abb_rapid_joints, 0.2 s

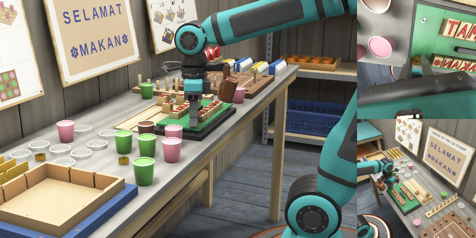R joints -4 -25 133 0 72 165, 391 23 50, 0 0 -100, 33 -94 0, 23. Camera -34 1165 455, 36 -88 -31, -93 -38 -1
MoveAbsJ [-4.1,-24.6,132.5,-0.1,71.8,165.0], vmax, fine, tool0;
g_MoveTo 23.4;

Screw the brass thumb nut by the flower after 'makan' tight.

MoveAbsJ [-4.1,-24.6,132.6,-0.1,71.8,164.8], vmax, fine, tool0;
g_MoveTo 33.4;
